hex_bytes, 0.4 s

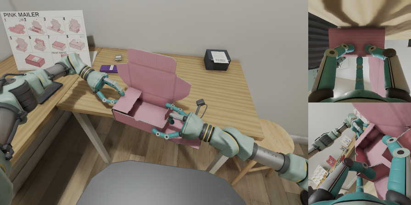R 29 449 339, -88 3 48, 11 98 14, 91, tips 0 27 98, 62 29 149, -56 33 148. L -148 472 458, 81 44 -38, 17 45 88, 31, tips 0 24 147, 20 -12 147, -20 -12 147. Base. Head 8 48. Camera 1339, 0 75 67, 100 0 0

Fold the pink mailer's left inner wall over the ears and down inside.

80080080080080080052B8008008008008008008008008007DD7D77F571E9427EBE928007E87E67D081F7D38388207CC800800800800800
